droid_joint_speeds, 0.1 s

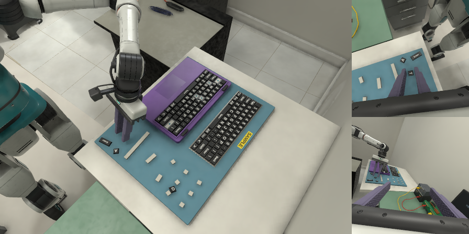R joints 6 29 28 129 -85 80 -49, 432 -206 1117, 54 82 -19, 83 -48 29, 128. L joints 61 64 -67 112 -87 81 -58, 396 230 894, -7 -32 -94, -98 20 0, 27. Torso joints 380. Base. Camera 747 79 1559, -33 39 -86, 79 62 -2

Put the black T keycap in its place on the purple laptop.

[0.00, 0.00, 0.00, 0.00, 0.00, 0.00, 0.00, 0.00, -0.02, 0.01, 0.00, 0.01, -0.01, -0.02, -0.01, 0.79, 0.000, 0.000, 0.000, 0.00]
